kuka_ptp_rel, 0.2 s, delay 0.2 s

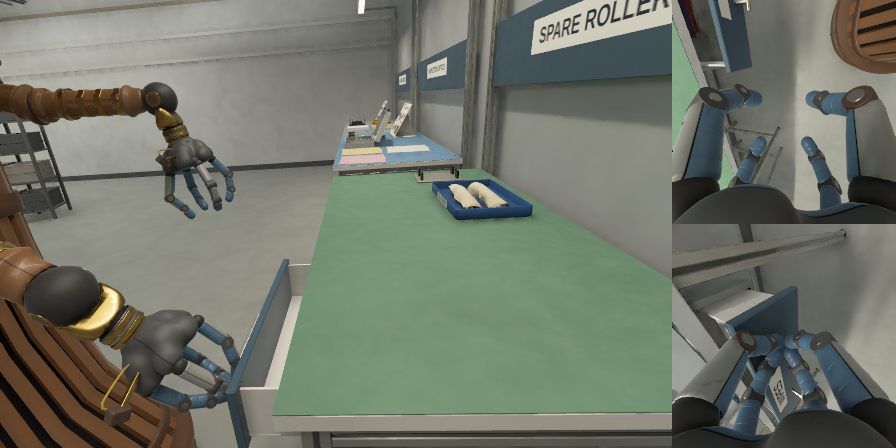R joints -27 -4 21 59 33 -18 -156, 575 -166 742, 60 22 -77, -61 75 -27, 9, tips 0 -14 179, 15 0 179, 0 14 179, -15 0 179. L joints 11 -27 -3 116 1 -74 36, 399 266 937, 26 0 -97, -69 -70 -18, 90, tips 0 55 179, 54 0 179, 0 -55 179, -55 0 179. Torso joints 701. Base. Camera 820 -610 1186, -9 93 -34, 100 7 -7

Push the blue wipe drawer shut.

R: PTP_REL {A1 1.15, A2 2.57, A3 0.97, A4 -2.60, A5 1.06, A6 -0.44, A7 -3.29}
R: GRIP(12.2)
